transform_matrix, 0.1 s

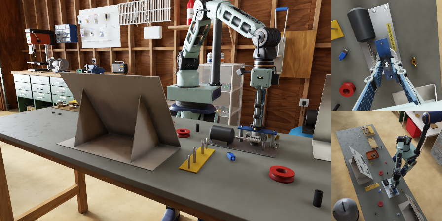R 444 427 99, 0 0 -100, -100 9 0, 26. Base. Camera 1291 471 322, -87 -43 -24, -44 90 0
matrix: -0.090 -0.996 0.000 0.444 -0.996 0.090 0.001 0.427 -0.001 0.000 -1.000 0.099; gripper: 0.026
base: 0.000 0.000 0.000

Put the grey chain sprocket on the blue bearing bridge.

matrix: -0.081 -0.997 0.000 0.444 -0.997 0.081 0.001 0.427 -0.001 0.000 -1.000 0.098; gripper: 0.039
